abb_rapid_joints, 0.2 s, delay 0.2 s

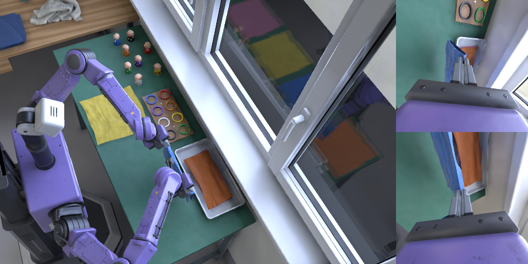R joints 145 58 53 119 74 82 -61, 513 -225 924, 47 4 -88, 88 5 47, 2. L joints 139 13 64 101 -49 -80 16, 498 -12 927, 47 3 -88, 88 6 47, 3. Torso joints 556. Base. Camera 167 -734 2410, 28 42 -86, 92 -38 11
T_ROB_R: MoveAbsJ [145.1,57.6,52.6,118.7,74.1,81.7,-61.5], vmax, fine, tool0;
T_ROB_R: g_MoveTo 2.4;
T_ROB_L: MoveAbsJ [139.5,12.6,63.9,100.9,-49.2,-80.4,16.0], vmax, fine, tool0;
T_ROB_L: g_MoveTo 2.6;
Set_torso [556.0];
Set_base [0.0,0.0,0.0];

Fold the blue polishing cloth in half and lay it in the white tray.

T_ROB_R: MoveAbsJ [140.8,62.3,50.0,117.1,60.4,66.4,-54.4], vmax, fine, tool0;
T_ROB_R: g_MoveTo 0.0;
T_ROB_L: MoveAbsJ [136.7,2.5,59.6,93.2,-67.8,-72.8,22.4], vmax, fine, tool0;
T_ROB_L: g_MoveTo 4.1;
